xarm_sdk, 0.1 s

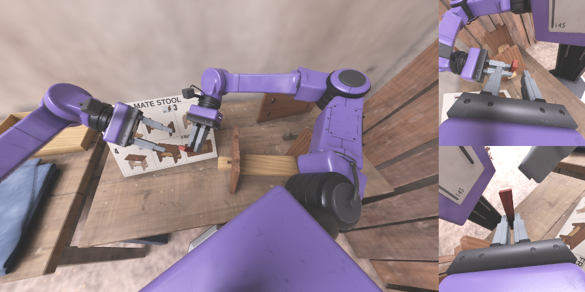R 364 -120 241, -46 69 -55, 87 46 -14, 14. L 389 -54 304, -58 -68 -44, -45 72 -52, 42. Base. Head -34 55. Camera 110 -41 608, 48 -32 -82, -56 -83 0
right.set_servo_cartesian([363.7, -120.2, 241.3, -165.4, -55.0, 105.8])
right.set_gripper_position(124)
left.set_servo_cartesian([389.3, -53.9, 303.6, -130.2, -46.8, 171.3])
left.set_gripper_position(379)
base.move(0.0, 0.0, 0.0)
head.move(-34.0, 54.6)

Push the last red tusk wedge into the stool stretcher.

right.set_servo_cartesian([363.9, -120.4, 241.5, -165.4, -55.0, 105.8])
right.set_gripper_position(0)
left.set_servo_cartesian([384.4, -57.8, 298.4, -129.2, -46.6, 170.6])
left.set_gripper_position(384)
base.move(0.2, 0.0, 0.0)
